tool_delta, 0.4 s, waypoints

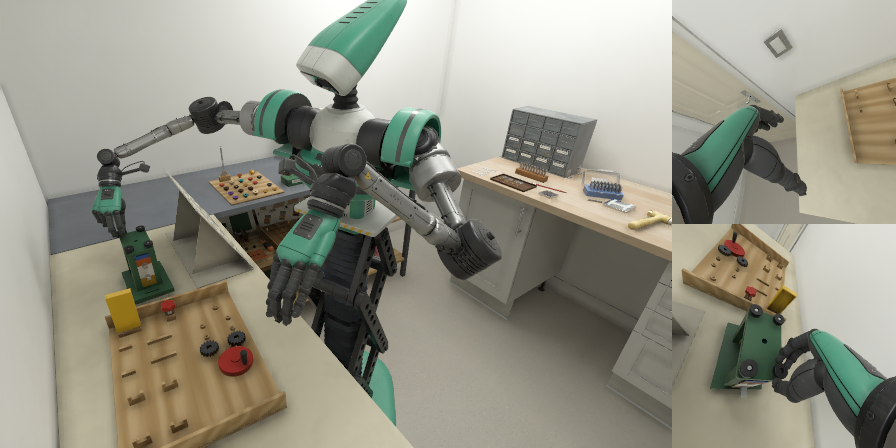R -656 599 1026, 0 100 0, 21 1 -98, 21, tips 15 28 124, 25 65 125, 6 63 125, -10 43 56, -22 42 51. L -56 397 492, 0 100 0, 55 0 83, 96, tips 15 12 123, 21 -106 124, 4 -106 125, -13 -107 122, -28 -104 102. Base. Camera 1631, 1 48 88, 100 -2 0

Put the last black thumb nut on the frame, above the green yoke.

R501500500499500421511t500495500i499504500m500508499r500499504l500499504 L500500500500500500500 B500501500
